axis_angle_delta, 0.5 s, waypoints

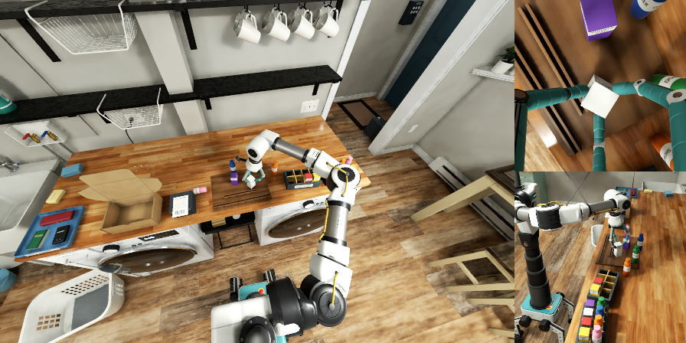R 611 -81 1116, 14 10 -98, 59 -81 0, 35, tips 0 -23 198, 22 11 198, -22 11 199. Camera 59 -20 1936, 59 -10 -80, -18 -98 0

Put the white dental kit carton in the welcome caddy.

position: -1.0 -7.6 5.0; rotation: -0.08 0.06 -0.99 13.5; gripper: 2.1; thumb: 0.0 0.9 -0.2; index: -1.5 -0.7 -0.4; middle: 1.5 -0.7 -0.4
